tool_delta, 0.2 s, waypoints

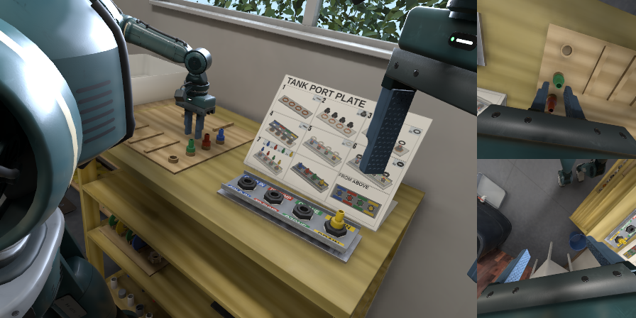R 148 116 193, 0 100 0, -21 0 98, 110. L -81 398 895, 0 100 0, -81 0 59, 30. Base. Camera 1341, 6 46 88, 99 -13 0

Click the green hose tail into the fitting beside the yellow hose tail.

L498505520 B500500500
